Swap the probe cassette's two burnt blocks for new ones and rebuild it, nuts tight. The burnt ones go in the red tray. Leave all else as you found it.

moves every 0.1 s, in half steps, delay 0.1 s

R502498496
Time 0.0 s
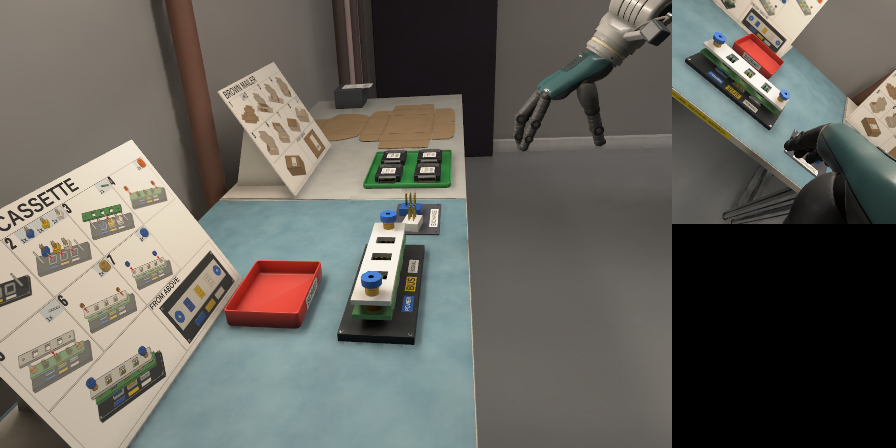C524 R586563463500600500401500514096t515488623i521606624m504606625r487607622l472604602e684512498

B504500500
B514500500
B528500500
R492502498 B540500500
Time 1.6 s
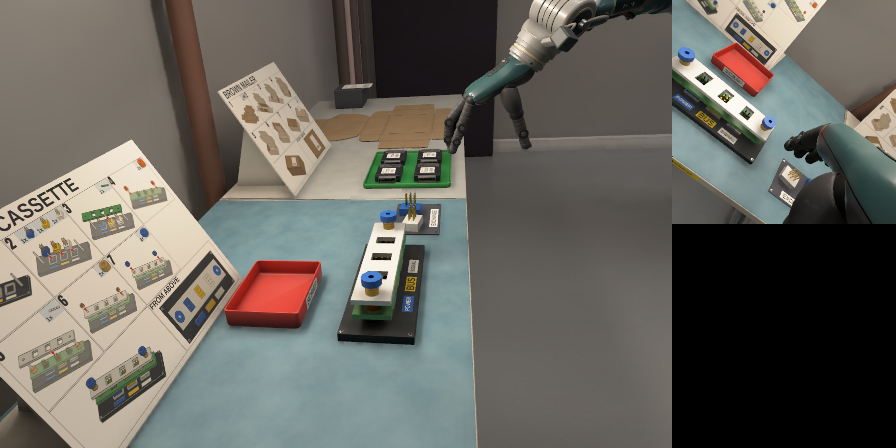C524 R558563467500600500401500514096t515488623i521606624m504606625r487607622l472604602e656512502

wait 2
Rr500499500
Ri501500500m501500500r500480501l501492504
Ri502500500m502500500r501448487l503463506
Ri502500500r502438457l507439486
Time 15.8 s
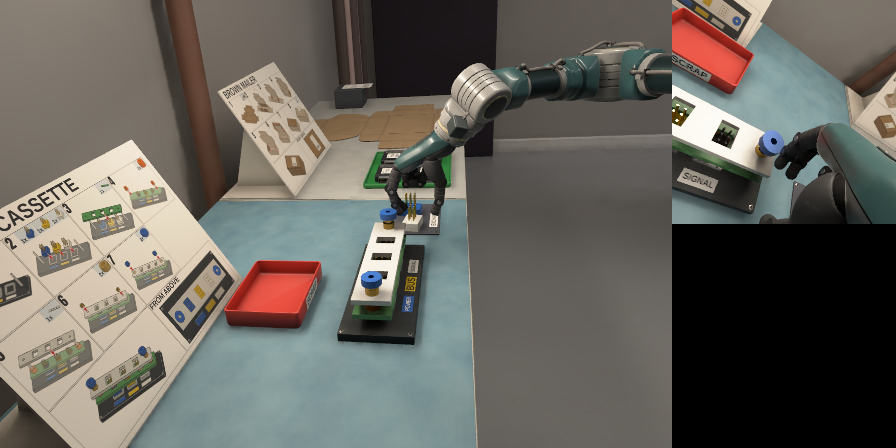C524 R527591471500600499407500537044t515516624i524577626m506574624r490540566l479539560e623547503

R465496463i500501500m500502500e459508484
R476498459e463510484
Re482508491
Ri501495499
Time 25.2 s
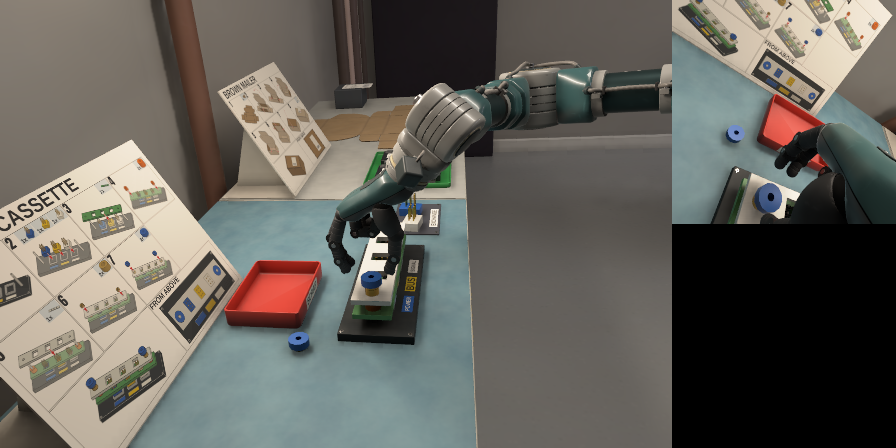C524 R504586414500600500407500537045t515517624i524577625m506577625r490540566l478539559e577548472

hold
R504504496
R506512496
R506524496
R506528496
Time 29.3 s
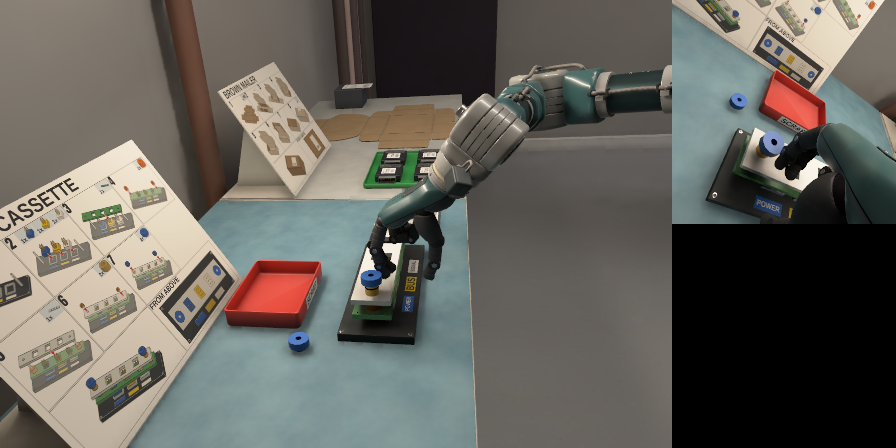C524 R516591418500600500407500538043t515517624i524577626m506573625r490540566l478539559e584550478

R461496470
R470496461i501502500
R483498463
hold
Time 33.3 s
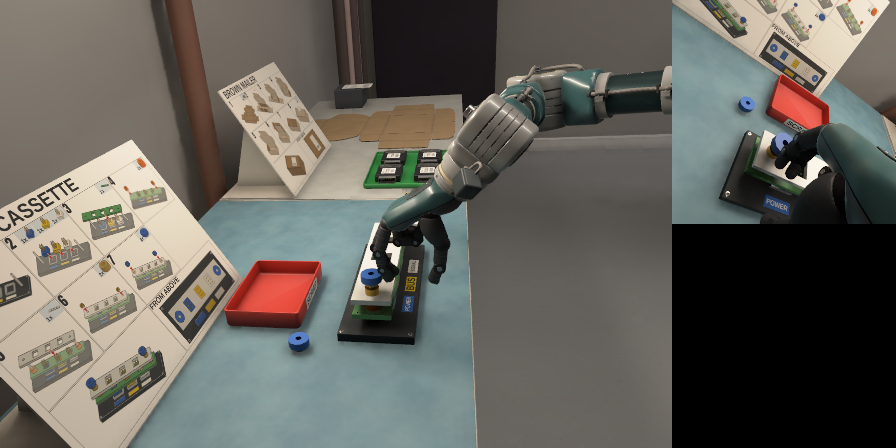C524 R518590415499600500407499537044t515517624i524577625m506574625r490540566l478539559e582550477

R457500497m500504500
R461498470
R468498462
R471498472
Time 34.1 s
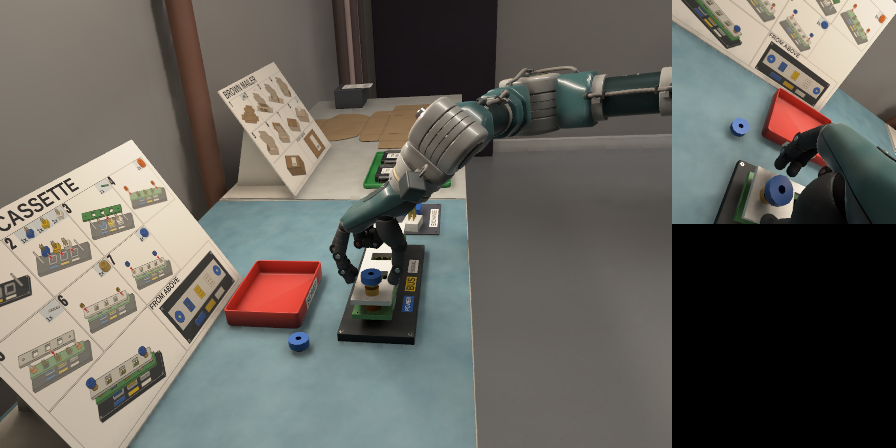C524 R505590414500600500407500537045t515517624i524576626m506577625r490540566l478539559e578550472

Rt500504500m500495500
R502500496t500505500i500494500m500494500
Rt500505500i500494500m500494500
Rt500504500i500494500m500495500
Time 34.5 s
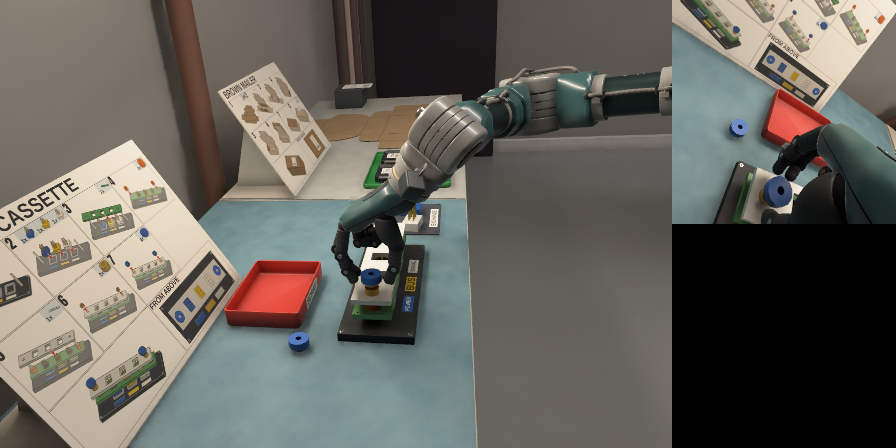C524 R504590414500600500407500537033t515522625i524569626m506571626r490540566l478539559e578550472

Rt500505500i500494500m500494500
Rt500505500i500494500m500494500
Rt500500499i500499500m500494500
Rt500504499i499497499m500498499
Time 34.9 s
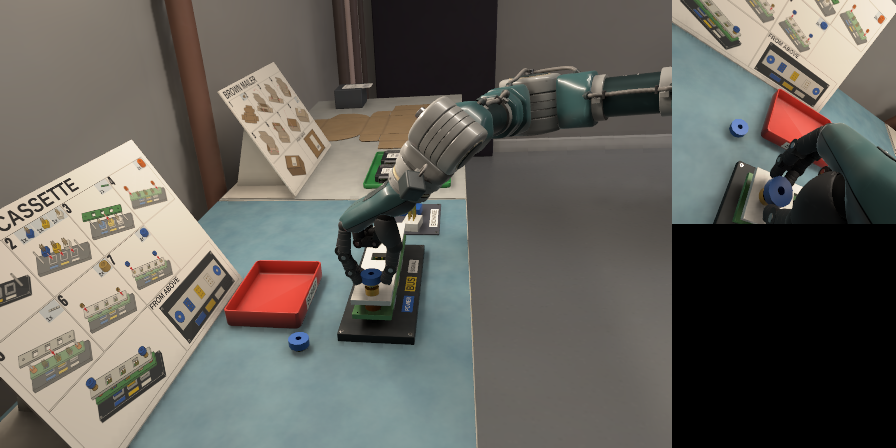C524 R504590414500600500407500537024t515525625i524564626m506565626r490540566l478539559e578550472

Rt501511498i499494498m500496498r500500499l501500499
Rt501515497i499492498m500495497r500500497l501500497
hold
R504498497500494500500i498492498m500494498r500500497l501500497
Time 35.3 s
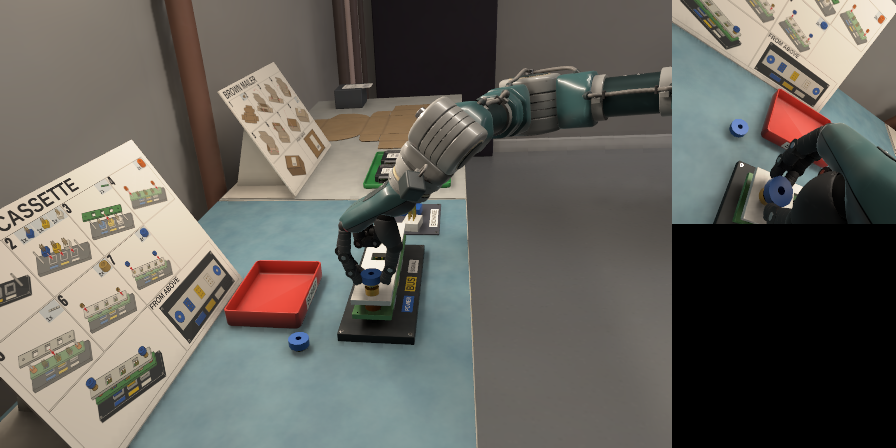C524 R504590414500600500407500537022t515527624i524563626m506564625r490540564l479539557e578550472

R504498497500456500500m500493498r500500497
R503498499500416500500i498491497l500500498e540494551
R503496499500398500500t502515496m500492497r500500497l500500498
R503494499500400500500t502518495i499489497m499491496l500500498e532486538
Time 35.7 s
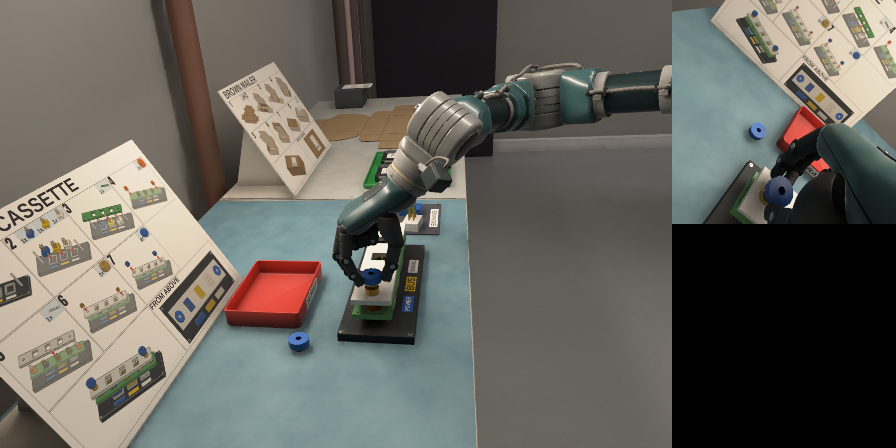C524 R505590414500600500400500499022t515527624i524563626m506564626r490540560l479539555e582549477

R502494496499428502500r500501497l500501498
R501494498497466501500
Rl500501499
Rt503518495r499501499l500501499
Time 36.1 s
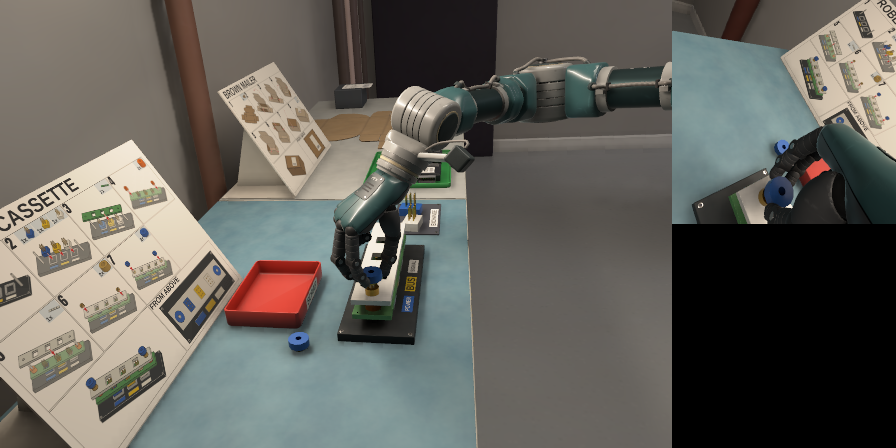C524 R504589414500600500409500459021t515527624i525562626m506564625r490541557l479540552e586548482

hold
R503484499
R504466497r500501499l500501499
R504468473502510501500
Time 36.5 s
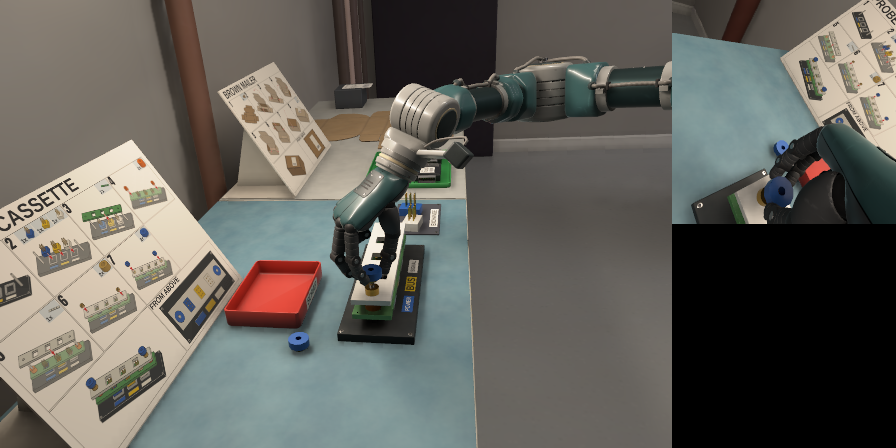C524 R504587414500600500409500459021t515527624i525562626m506564625r490542557l478541551e586548482

R507490441502522501500e470488470
R508524417500530500500
R510550411500532500500
R509574427500526500500
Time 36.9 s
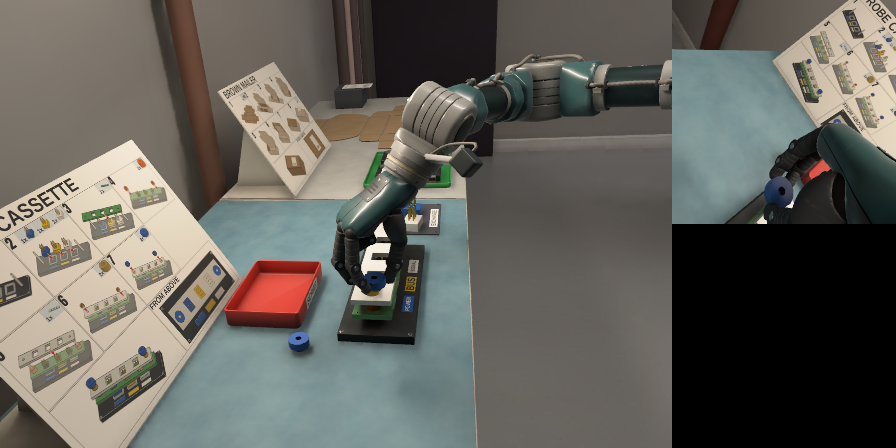C524 R505588402500600500403500474021t515527624i525562626m506564625r490542556l478542551e581546476

R508586448502518501500
R505582471500512500500
R504568487e498532486
R503546495
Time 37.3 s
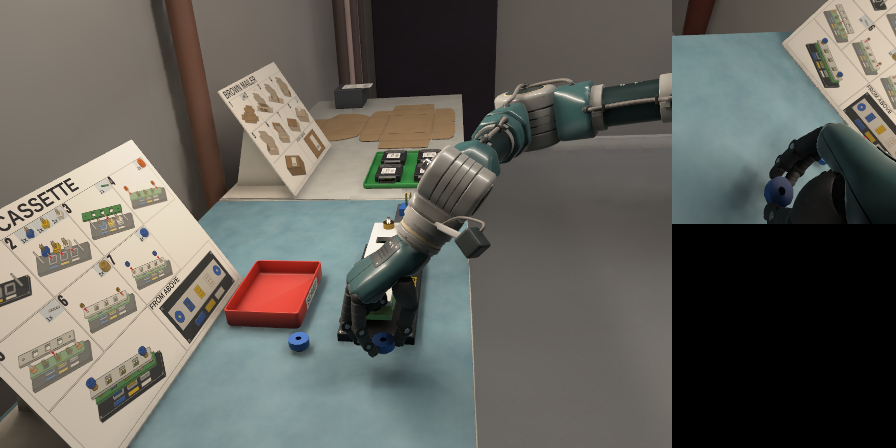C524 R506605393501600500401501486021t515527624i525562626m506564625r490542556l478542551e576554467

R502528496
R501514498
hold
hold
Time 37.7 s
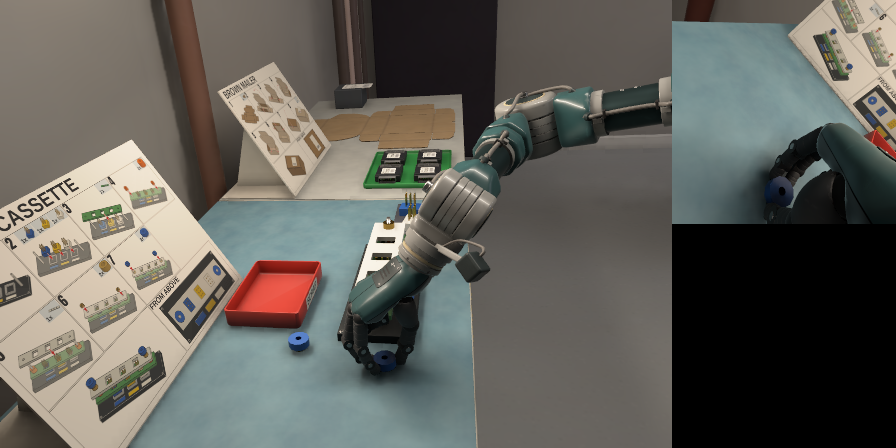C524 R506610393500600500401500486021t515527624i525562626m506564625r490542556l478542551e576557467

R503500499t501512497i498494498m500495498
Rt500503500i500498500m500499500
Rt500499500i500501500m500501500
Rt500499500i500501500m500501500
R502500496t500498500i500502500m500502500
Rt500498500i500502500m500502500
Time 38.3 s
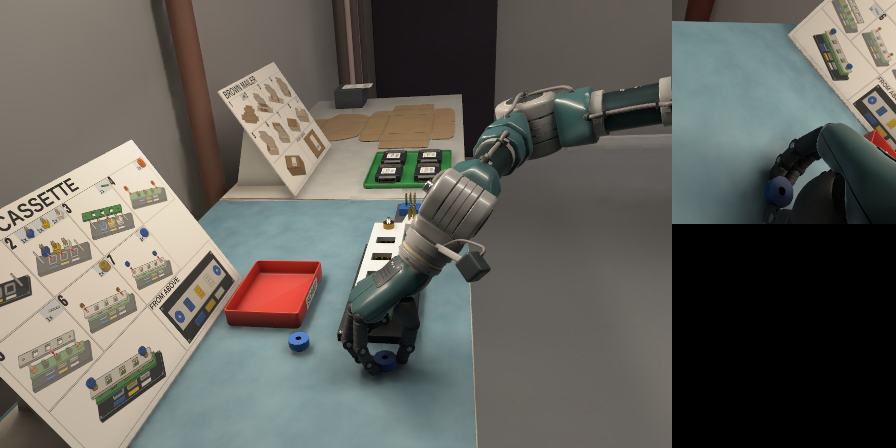C524 R506610393500600500401500486025t515525625i525564626m506566625r490542556l478542551e576557467

Rt501494500i500509500m500506500r500499502l500499501
Rt501493500i499510500m500508500r500497503l501497503
R503494499t500496500i499508499r500499506l500499504
R501484498i499503499r500499504l500499503
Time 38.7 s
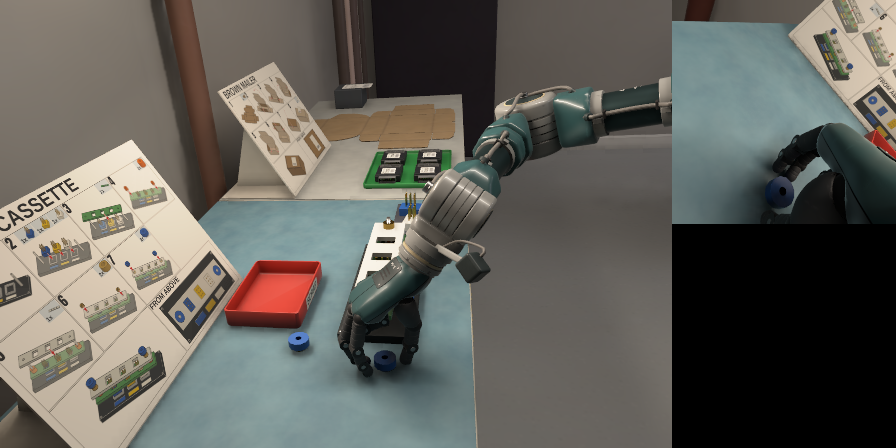C524 R506610393500600500401500486039t515519625i524573626m506573626r490540559l478540553e576558467

R501470498r500500503l501499505
R501456498r500500502
R503444499r500500502l501500504
R503428499r500500502l500500502e494460504
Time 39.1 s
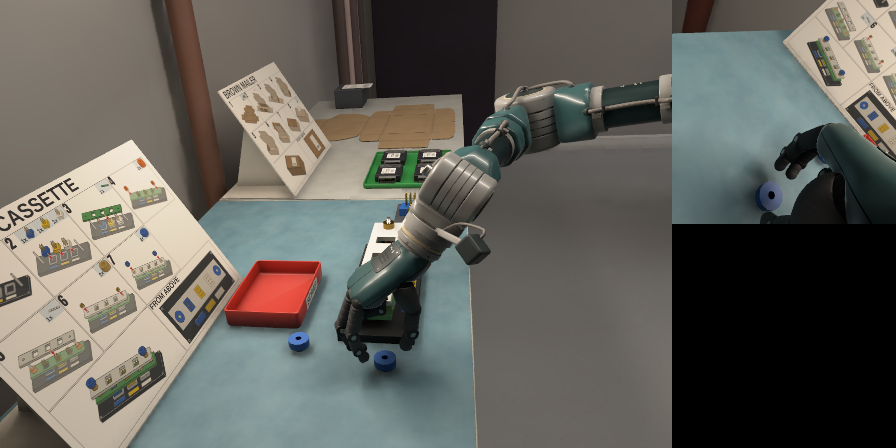C524 R506603393500600500401500486041t515518625i524575625m506575626r490540563l479539558e576555467

R501414498r500500502
R501402498502500501500r500500502
R501406507502506501500t500505500i500497500m500496500
R498430541500520500500t500506500i500495500m500495500
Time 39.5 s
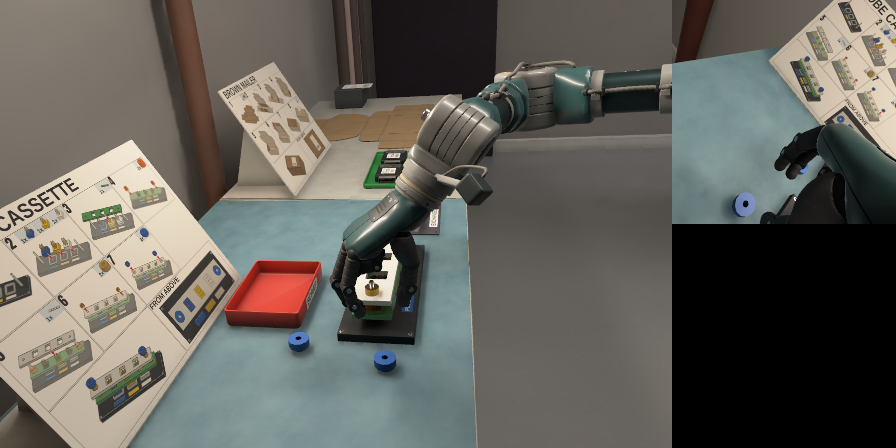C524 R506585393500600500401500486041t515519625i524575625m506575626r490540566l479539560e574547468

R495462573500536500500t500506500m500495500
R492488594500544500500t500502499i501500500m500499499e523490534
R492512588500542500500t500506499i500498500m500497499r500500499l500500499e523494531
R495548555501528498500t500501500m501499500r500501500l501500500e515516519
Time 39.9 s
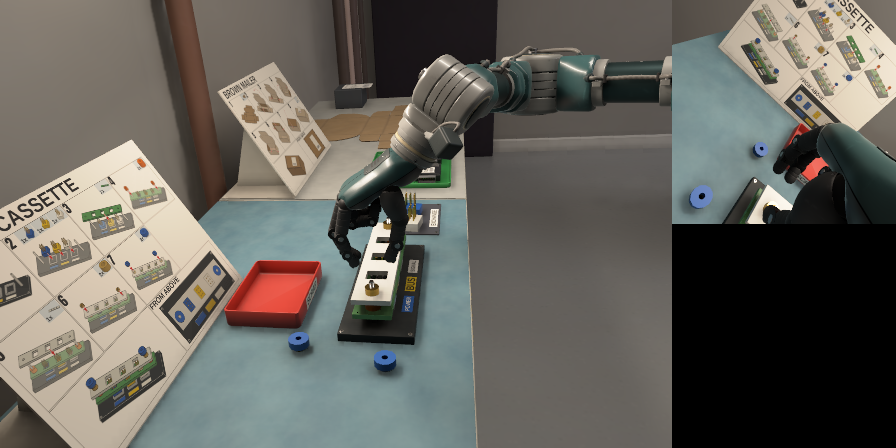C524 R505578409500600500401500512030t515525624i524571625m506569625r490540566l479539560e577542472

R500570522503512499500t500503500m500498500e508536506
R501564503502504501500t500498500i500499500m500500501r500500501e505532503
R503548499
R504530497
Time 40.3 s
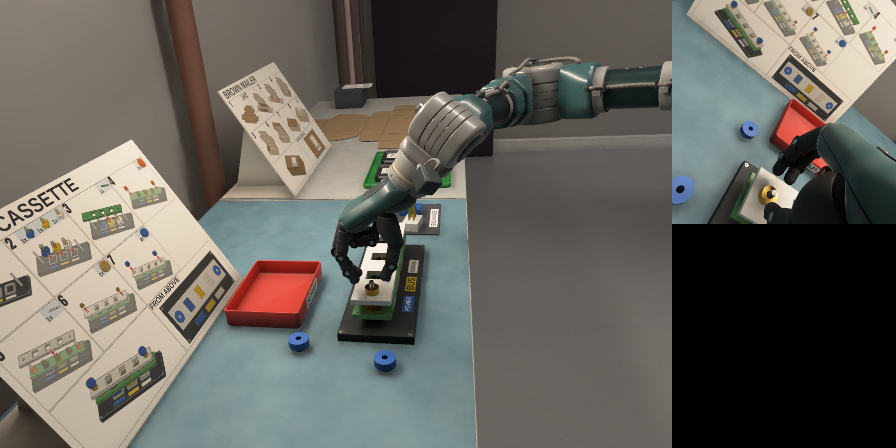C524 R504591414500600500402500521027t515527624i524569625m506568625r490540566l479539560e580546475

R501518498t500504500i500497500m500496499
R501510498i500495500m500494499
hold
Rt500504500i500495500m500496500
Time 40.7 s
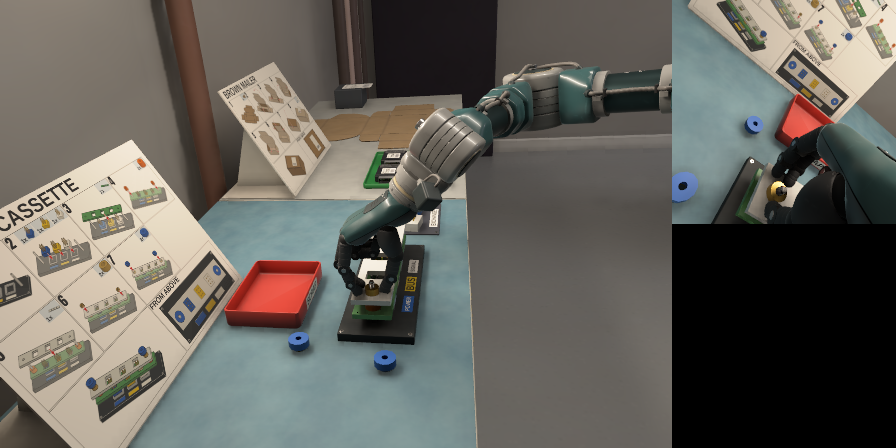C524 R504594414500600500402500521020t515529624i524565625m506564625r490540566l479539560e580549475

Ri500495500m500496500
Rt500504500i500495500m500496500
Rt500499500i500495500m500501500
Rt500502499i500499499m500499499
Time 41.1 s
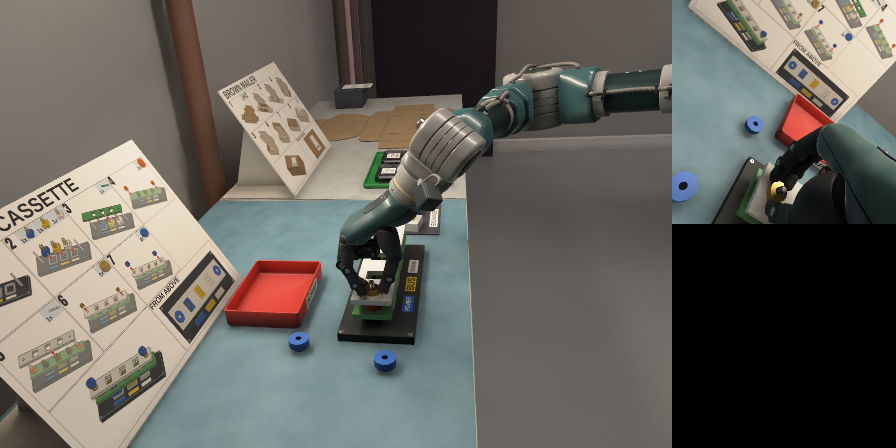C524 R504594414500600500402500521014t515531625i524560626m506560625r490540566l479539560e580549475

Rt501507498i499498499m500497499r500500498l500501499
Rt501511497i499498498m500495498r500500497l500500497
Rt501509498i499497499m500497499r500500497
Rt500507498r500500497l500500497
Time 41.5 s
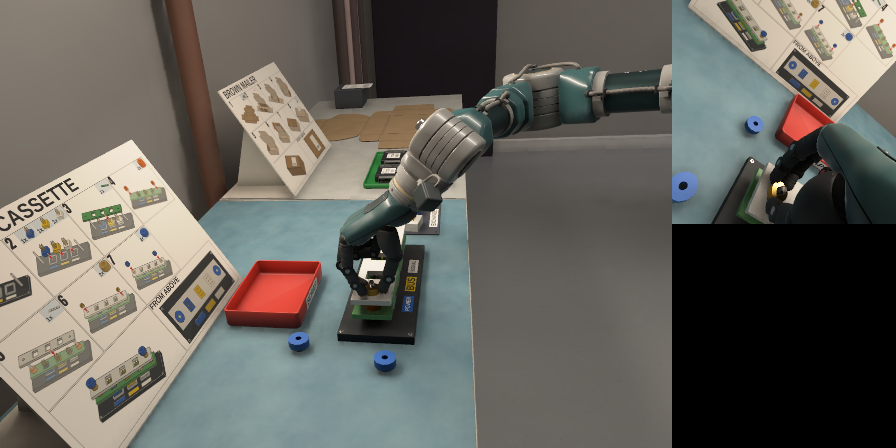C524 R504594414500600500402500521013t515532624i523559625m506560625r490540564l479539558e580549475

Rm500496499r500500497
R502496496r500500497l501501498
R502482496r500500497l501501498
R502466496
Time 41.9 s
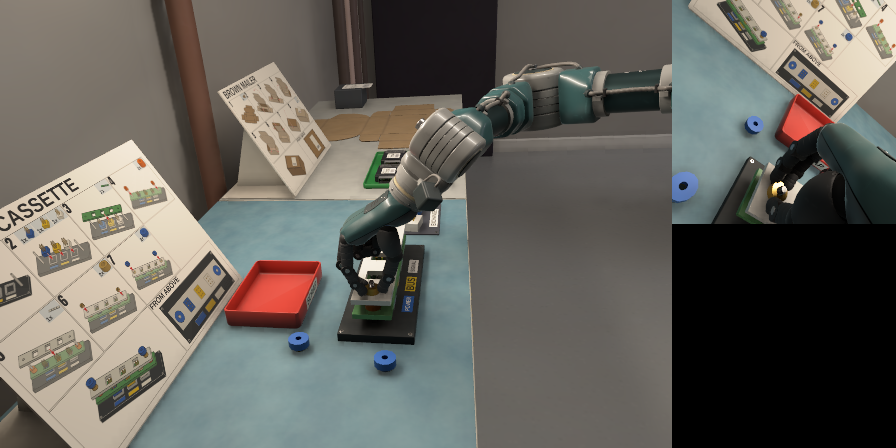C524 R504594414500600500402500521013t515532624i523559625m506561625r490540560l479540555e580549475

R503450499r500501498l500500498
R500448509
R490466539
R481494571m500496498r499501499l500501499e528490534
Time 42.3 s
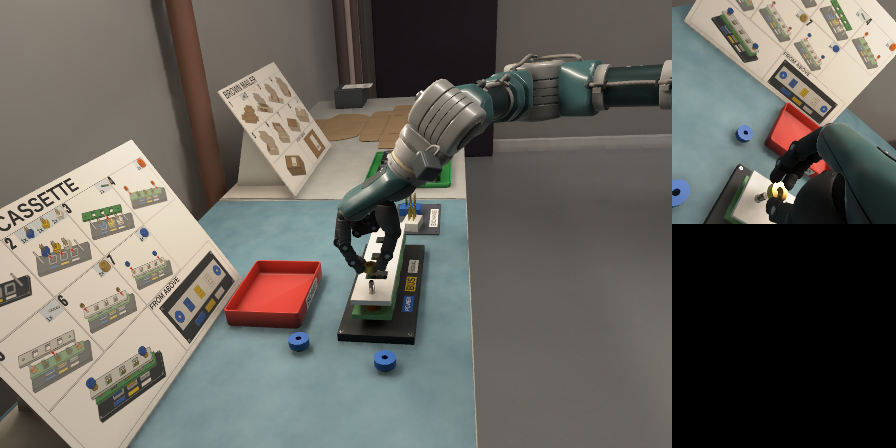C524 R504585415500600500402500521013t515532624i523559625m506561625r490541558l479540553e580545475

R476512593
R476520599
R476524599m499495498r500501499l500501499
R474522599t501508498
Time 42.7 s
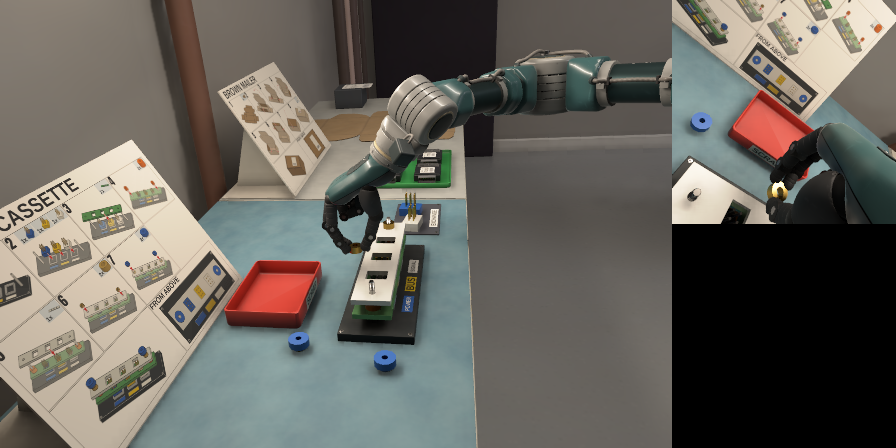C524 R499588435500600500402500521013t515532624i523559625m507561625r490542557l479541552e587545483

R474522599500500500500t501510498i500496499m500494498r500501499
R473522600t501510497m500494497r500501499
R474524599e518506513
R476532593e515508510
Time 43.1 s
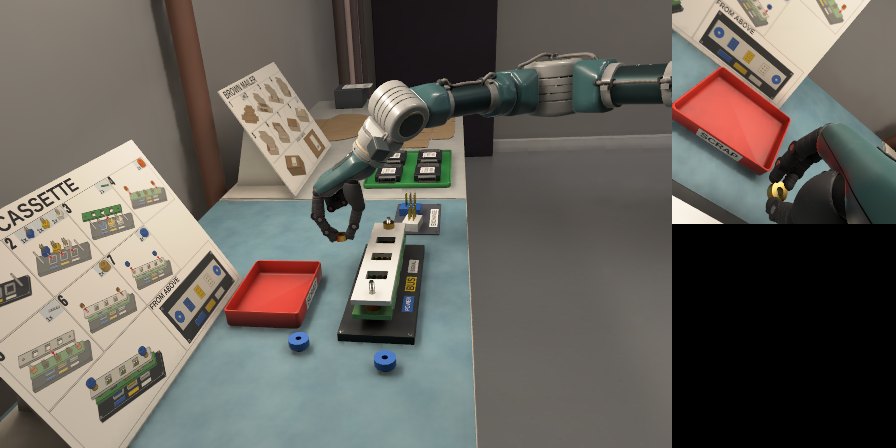C524 R493593456501600500402501521012t515533624i524559625m506560625r490543556l478542551e592547487

R482550573t500510497e505514503
R489566550
R495566524
R499552506t500509498
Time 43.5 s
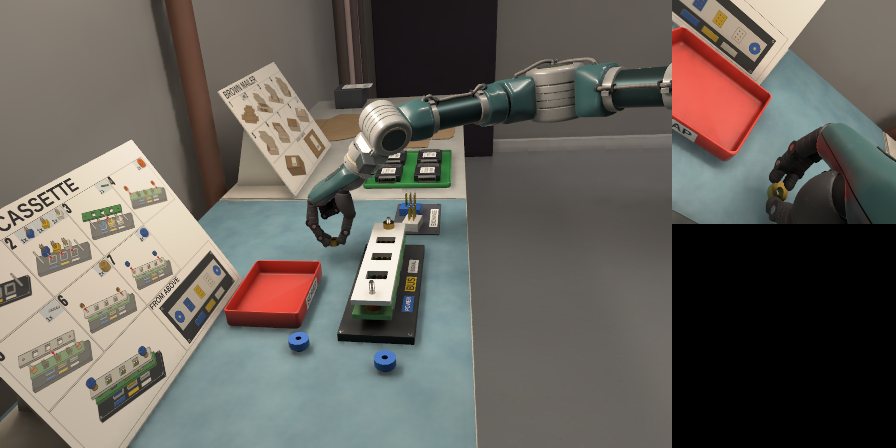C524 R490604471500600500402500521012t515533624i524559625m506560625r490543556l478542551e594550488

R502534496t500506498i499498499m500496498
R502520496
R502508496t500507498
Rm500496499
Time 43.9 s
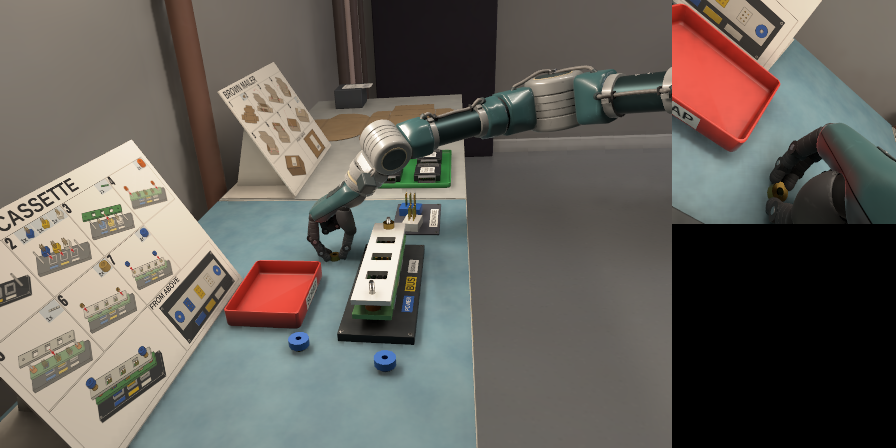C524 R490610471500600500402500521013t515532624i524559625m506560624r490543556l478542551e594553488

Rt500509498
Rt500510498i500497499m500495498
Rt500506499i500498500m500496499
R501500498t500501500i500499500m500499500
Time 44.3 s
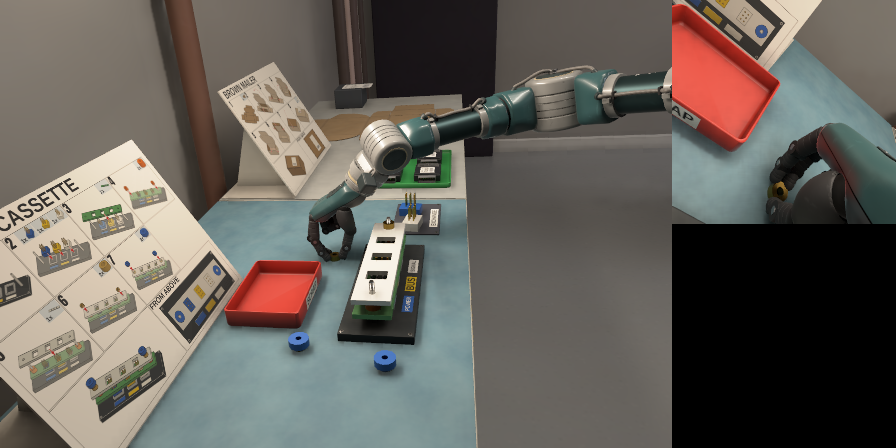C524 R490610471500600500402500521012t515532624i524559625m507560625r490543556l478542551e594553487

Rt500499500i500501500m500501500
R504500497t500498500i500502500m500502500
Rt500498500i500503500m500502500
Rt500497500i500503500m500502500
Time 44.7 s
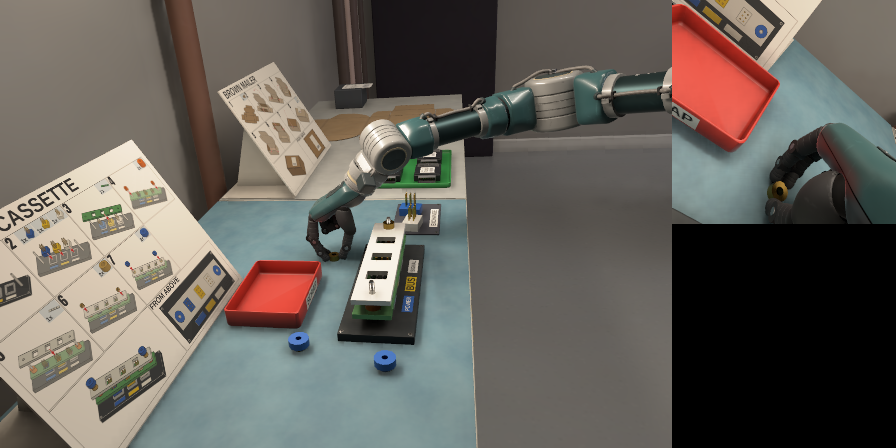C524 R490610471500600500402500521015t515531624i524561625m507562625r490543556l478542551e594553487

Rt500494500i500506500m500506500r500499502l500499501
Rt500492500m500506500r500500504l501497503
R501494498t500492500i500505500m500504500r500499503l500499504
R501486498i500504500r500498506l500499503
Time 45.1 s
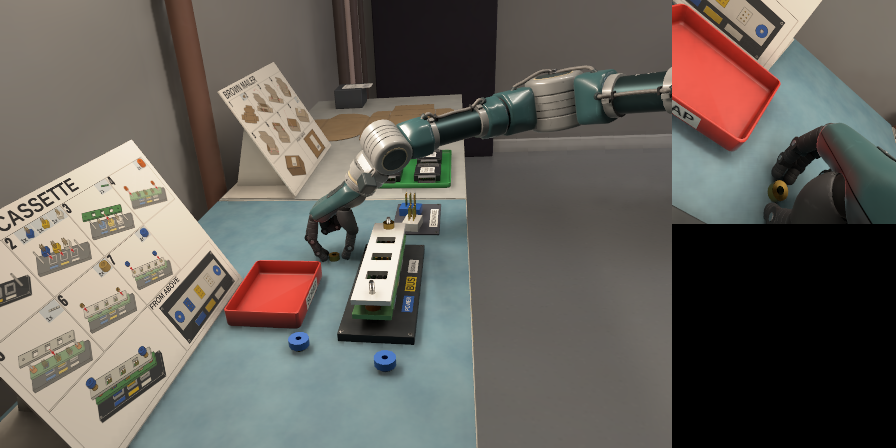C524 R490610471500600500402500521027t515525624i524566625m507568625r490542559l479540553e594553488

R501472498t500499500r500498505
R502456496t500502500i500500501r500499505l500500503
R502440496t500503500i500499500r500500502
R504426497i500499500r500500502l500500503
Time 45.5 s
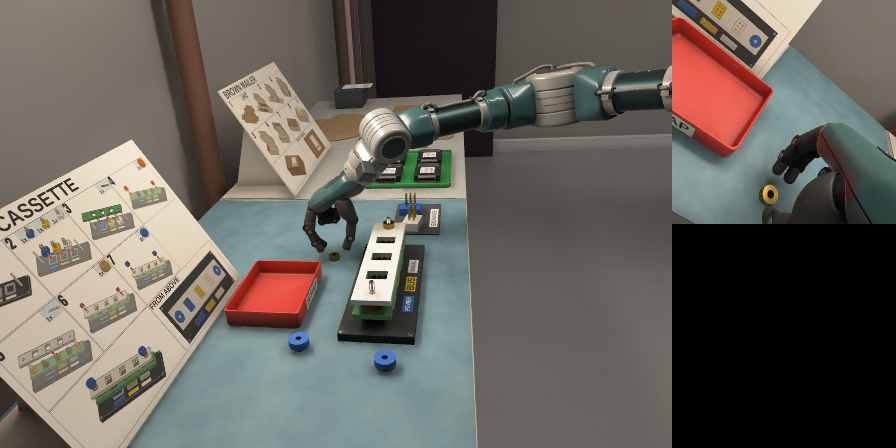C524 R490604471500600500402500521030t515523624i524569626m507568625r490540565l478540557e594552488

R503414499r500500501l501500502e498466504
R501404498e493456501
R511404496l501500501
R530416493
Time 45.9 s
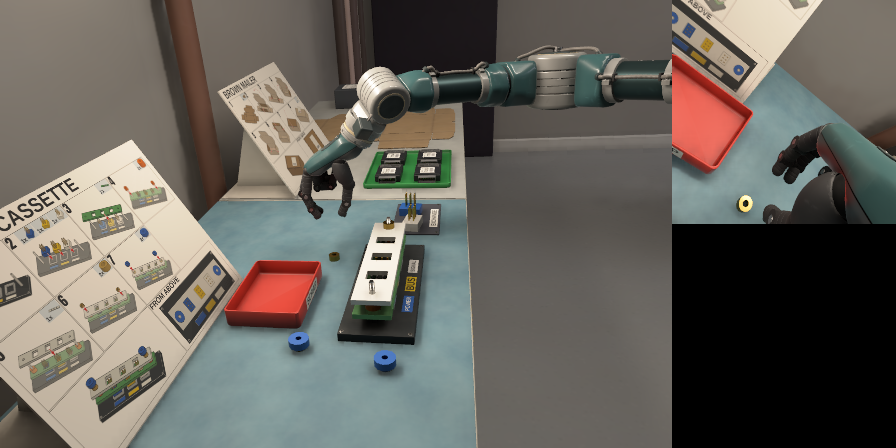C524 R490586471500600500402500521028t515525624i524568625m507568625r490540566l479540559e594545489

R558440491
R582468487
R597496485
R597516485
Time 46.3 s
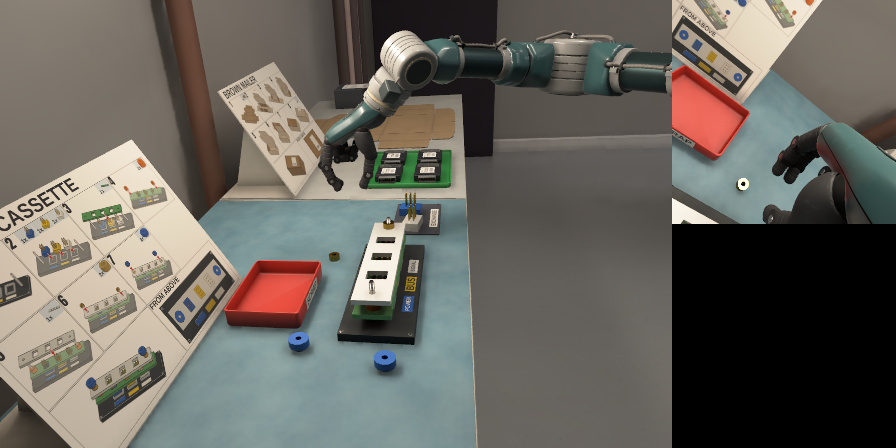C524 R503576469499600500402499521028t515525624i524568625m507569625r490540566l479539560e601540494

R576536486
R540562491e535514515
R513576495e513516504
R502564496
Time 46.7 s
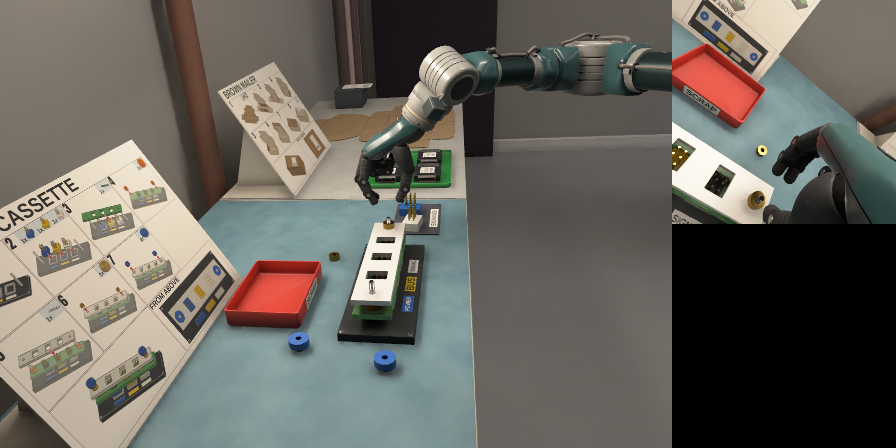C524 R515585467500600500402500521028t515525624i524568625m507569625r490540566l479539560e613542500

R502544496
R504526497
R503516499t500504500i500495500m500495500
R501506498
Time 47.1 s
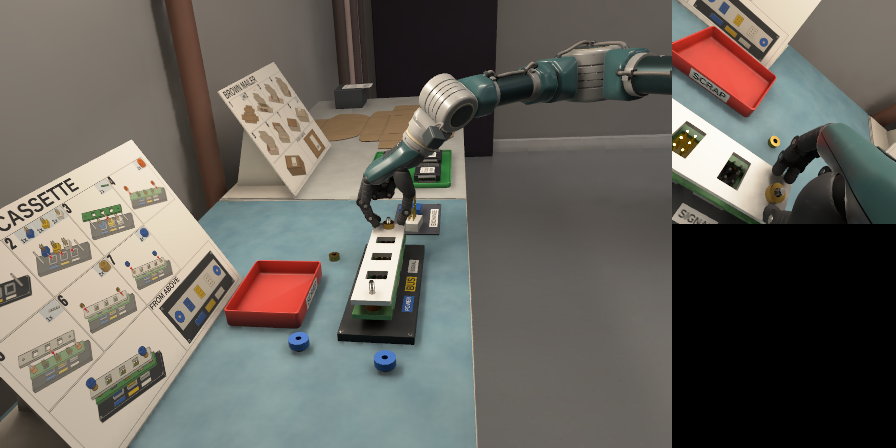C524 R515594467500600500402500521028t515525624i524568625m507568625r490540566l479539560e614545500

R501502498i500495500m500495500
Rt500503500i500495500m500495500
Rt500503500i500495500m500495500
R504500497t500503500i500495500m500495500
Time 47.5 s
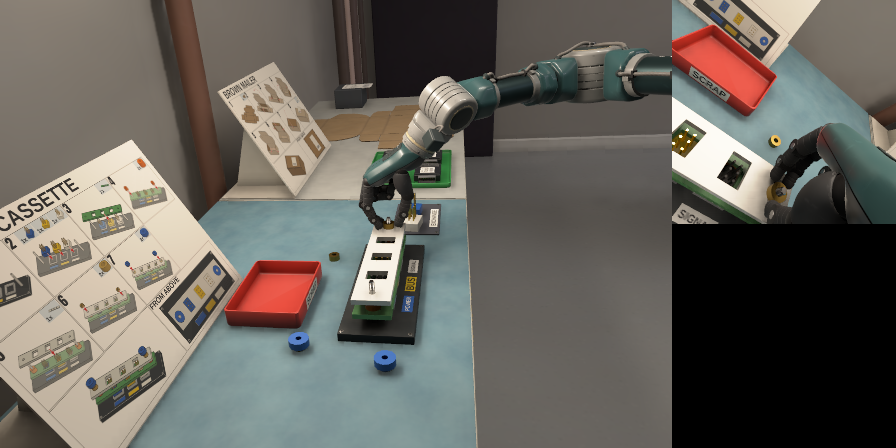C524 R515594467500600500402500521017t515530624i524561625m507561625r490540566l479539560e614546500

Rt500499500i500495500m500499500
Rt499500500i500499500m500499500
Rt500506499i499498499m499497499r500500499l500500499
Rt501510498i499497499m499495498r500500497l500500497
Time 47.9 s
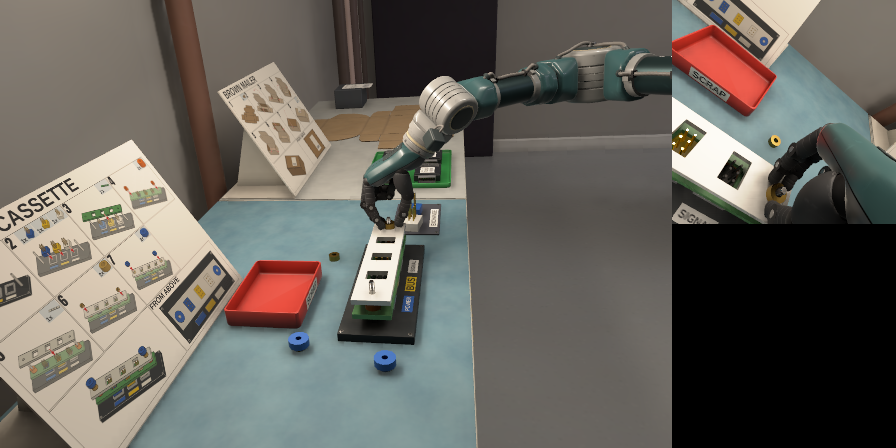C524 R515594467500600500402500521015t515529624i524558626m507560626r490540566l479539560e614546500

Rt501512497i499495498m500494497
Rm500494497r500500497l501500497
Rt501510497i499495498r500500497
R501494498t501508498i499496499m500494498r500500497l500501498
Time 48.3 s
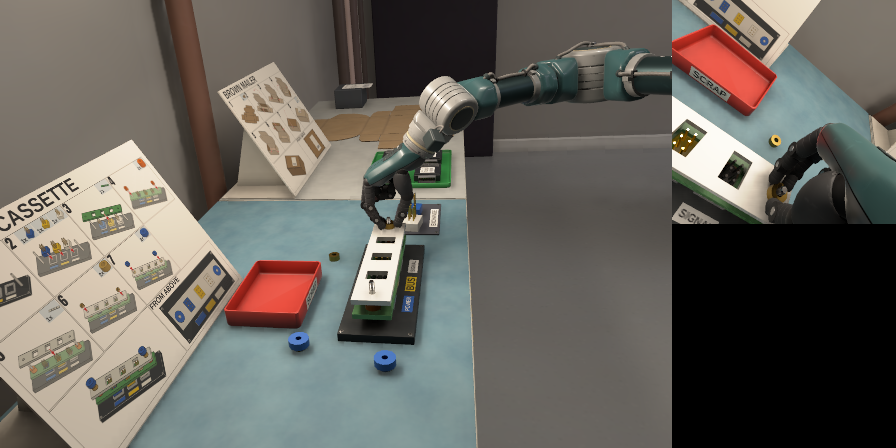C524 R515594467500600500402500521012t515531624i524558625m506559625r490540563l479540556e614546500

R501480498t501509498i499495499r500500497l500500498
R501462498t500508498i499496499r500500497l500500498
R502444496m499495498l500501498
R496450512r500501498l500501498
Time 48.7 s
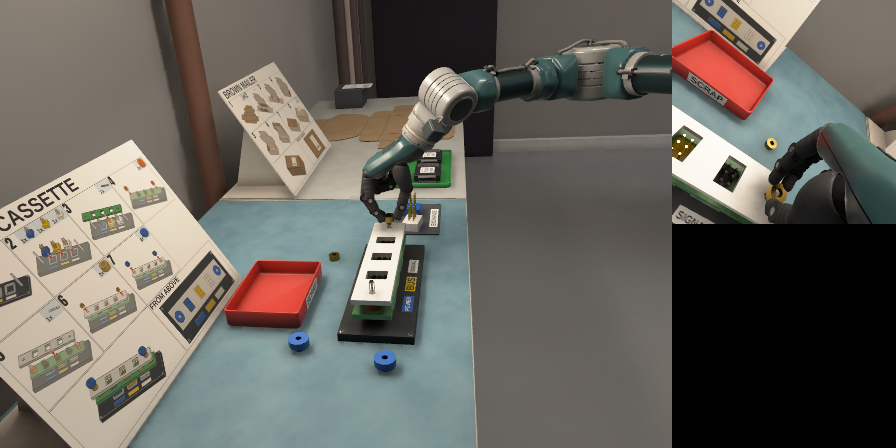C524 R515590467500600500402500521012t515531624i524557626m507559626r490540559l479540553e614545500

R483474543
R474504576
R467520593r499501499l500501499
R466524597
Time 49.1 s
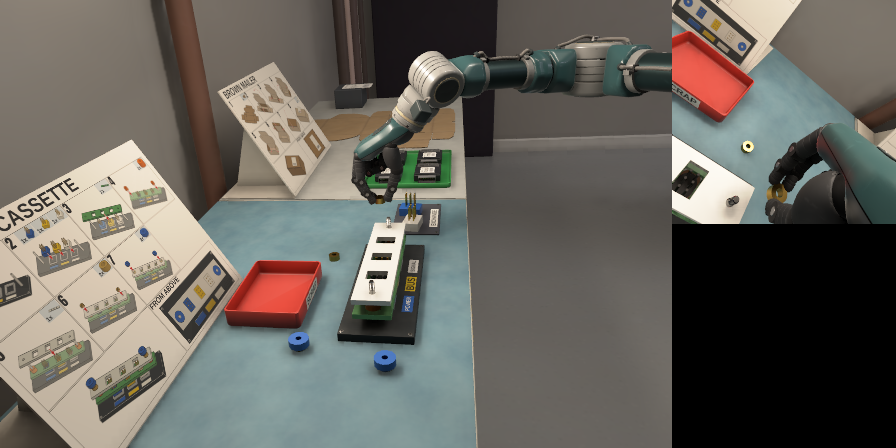C524 R511586478500600500402500521012t515531624i524557625m506559626r490541557l479541552e614543500

R464524596t501511497i499495498m500494497r500501499e487506494
R465528594t501512497m500493497r500502499e480506490
R465534594e471508486
R468544587
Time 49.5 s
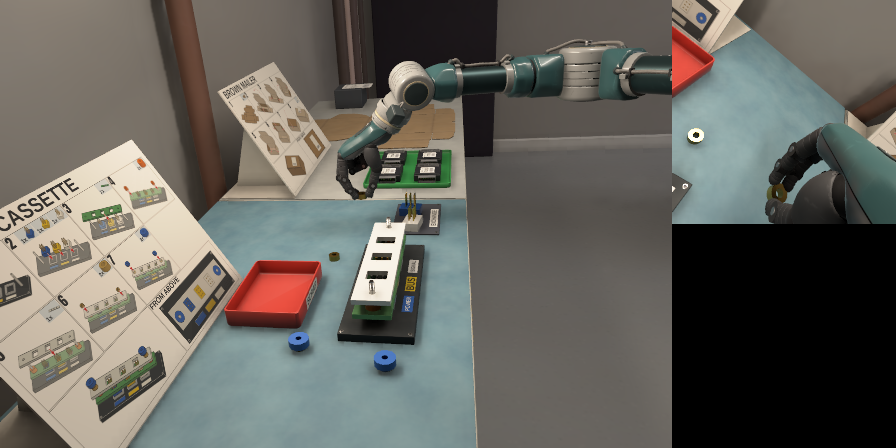C524 R504592499500600500402500521012t515531624i524557625m507559625r490543556l478542551e611545499

R474558572
R482566549
R491562527
R497548510
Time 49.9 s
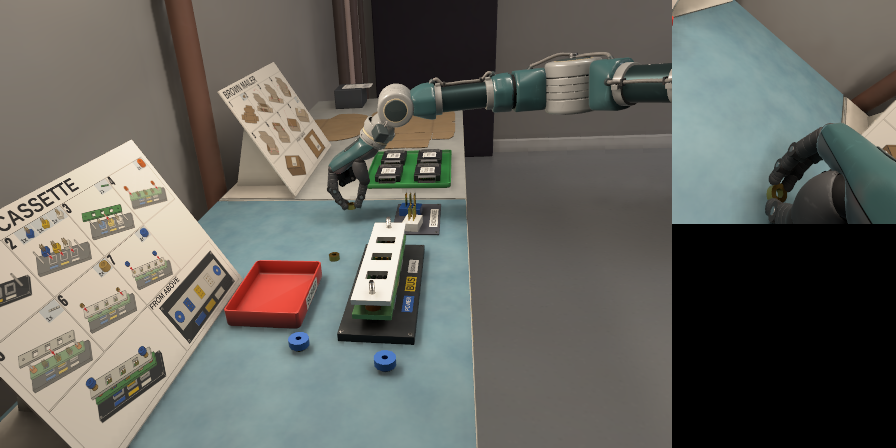C524 R499604513500600500402500521012t515531624i524557625m507559625r490543556l478542551e604549495

R503532499t501510497i499496499m499494498
R504518497t501508498i499497499m499495498
hold
Rt501509498m500495498
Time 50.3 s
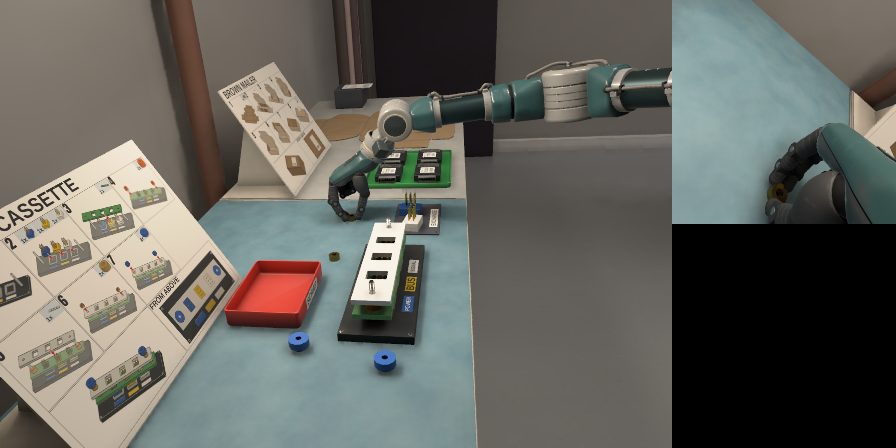C524 R498610514500600500402500521012t515531624i523557625m506559626r490543556l478542551e603552494

Rt501510497i500496499m500494498
Rt501511497i499495499
Rt500506498i500497499m500497498
R502500496t500501500i499500500m500499500
Rt500499500i500501500m500501500
R502498496t500499500i500502500m500502500
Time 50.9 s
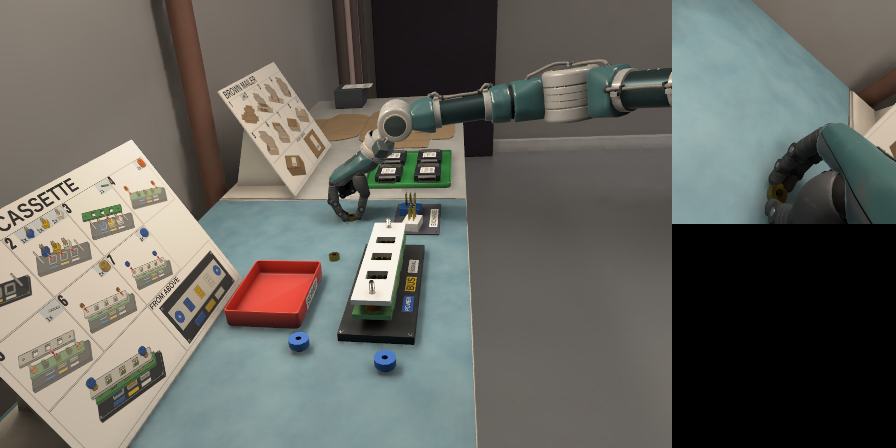C524 R498610514500600500402500521013t515530624i523558626m506559626r490543556l478542551e603552494

Rt500498500i500503500m500503500
Rt500497500i500504500m500503500
R504498497t500493500i500510500m500509500r500499502l500499501
Rt500492500i500511500m500507500r500500504l500499503
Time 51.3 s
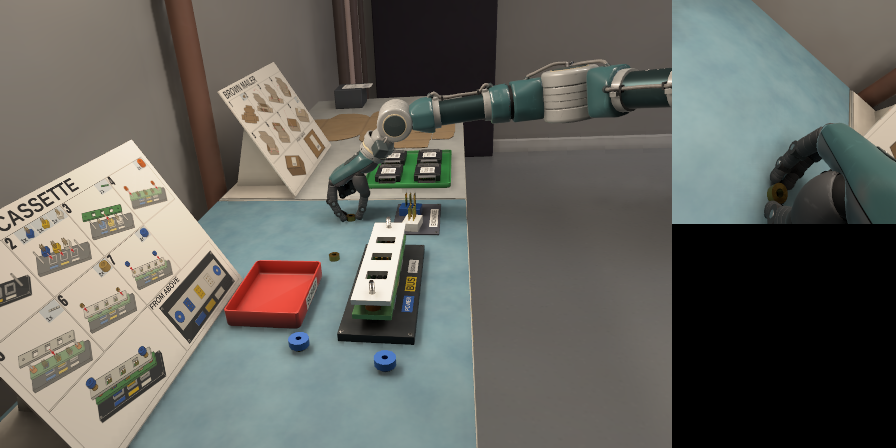C524 R498610514500600500402500521019t515528624i523561625m506562625r490543556l478542551e603552494

R504492497t500495500i500509500r500499503l500499504
R502482496t500499500i500505500r500498506l501497504
R502466496t500503500i501500500l501499505
R502452496t500501500i500501500m500503500r500501503l501499504
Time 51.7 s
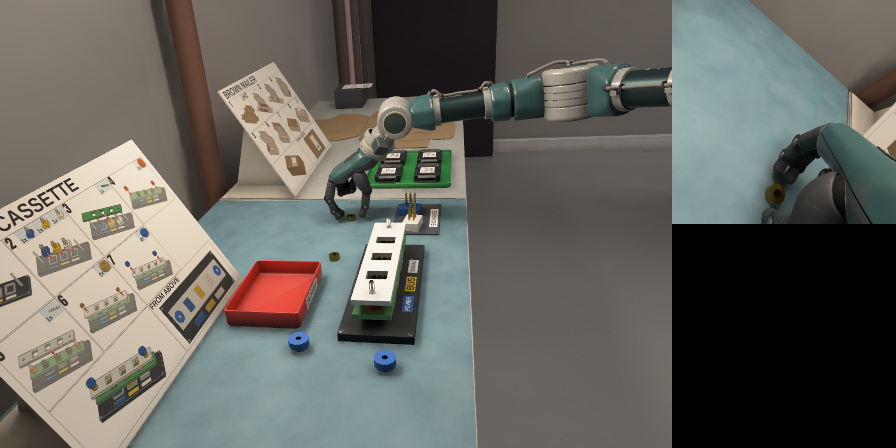C524 R498608514500600500402500521033t515522624i524572625m506568625r490541562l478539556e603552494

R504434497t500494500i500506500m500509500r500500502
R502416496t500487500i500512500m500514500r500500502
R503410484t500483500i500515500m500516500l500500501e498466504
R508414466t500488500r500499501e504466506
